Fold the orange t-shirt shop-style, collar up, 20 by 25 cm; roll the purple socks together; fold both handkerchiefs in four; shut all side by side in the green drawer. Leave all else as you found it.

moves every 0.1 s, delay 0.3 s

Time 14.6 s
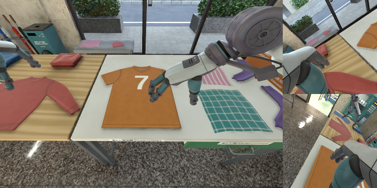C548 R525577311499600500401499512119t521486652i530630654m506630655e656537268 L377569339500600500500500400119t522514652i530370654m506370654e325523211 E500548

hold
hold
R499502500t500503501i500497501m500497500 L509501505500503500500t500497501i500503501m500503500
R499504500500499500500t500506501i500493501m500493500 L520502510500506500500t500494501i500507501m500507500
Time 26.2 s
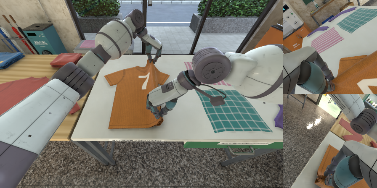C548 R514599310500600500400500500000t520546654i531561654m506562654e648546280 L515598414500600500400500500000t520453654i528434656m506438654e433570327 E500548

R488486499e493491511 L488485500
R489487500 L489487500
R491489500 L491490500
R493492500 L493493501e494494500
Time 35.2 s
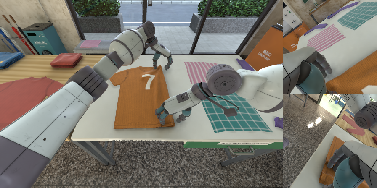C548 R531612310500600500400500500050t521522653i530593655m506593654e657549264 L531611414500600500400500500051t521478653i530406654m506407655e446573326 E500548

R504500500 L504500500
R504500500e502496497 L503500500
R503500500 L503500500e500497501
R503499500 L503499500
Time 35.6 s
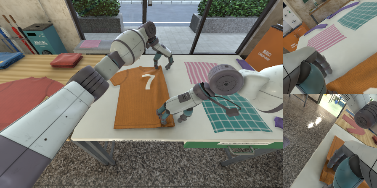C548 R532612310500600500400500500050t521522654i530593655m506593654e658549262 L533611414500600500400500500050t522477653i530407654m506407655e447573326 E500548

R503496500 L503496500
R503492500 L503492500
R502486500 L502487500
R500482500 L500483500
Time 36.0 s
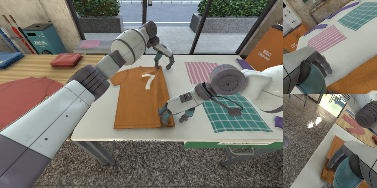C548 R534612310500600500400500500050t521522654i530593655m506593654e659548261 L534611414500600500400500500050t522477653i530407654m506407655e448572326 E500548

R499479500 L499480500
R500478500 L499478500
R500480500 L500480500
R500483499 L501484500
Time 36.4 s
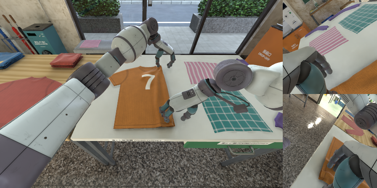C548 R535607310500600500400500500050t521522654i530593655m506593654e659546260 L535606414500600500400500500050t522477653i530407654m506407655e448569327 E500548

R500490500 L501491500
L500497500
hold
hold
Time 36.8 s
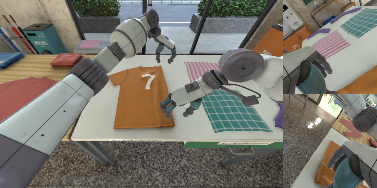C548 R535598310500600500400500500050t521522654i530593655m506593654e660544260 L535598414500600500400500500050t522477653i530407654m506407655e448566328 E500548

R492500499e497497507 L492500500
R484500499 L484500500
R476500500 L475500500
R471500500 L470501500
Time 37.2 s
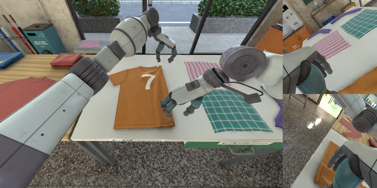C548 R535597310500600500400500500050t521522654i530593655m506593654e659544260 L535597414500600500400500500050t522477653i530407654m506407655e449565328 E500548

R469500500 L468501500
R468500500e482501531 L467501500e472505496
R467500500e480500531 L466500500500500499500e472504497
R466499500e478501531 L466499500e473504496
